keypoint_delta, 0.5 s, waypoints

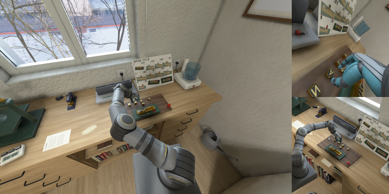R -88 620 544, 0 100 0, 87 0 49, 20, tips 12 17 104, 13 62 105, 6 37 62. Camera 683, 0 72 69, 100 0 0

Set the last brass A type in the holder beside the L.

R497528508500500499500500499t500500500i500500500m500500499
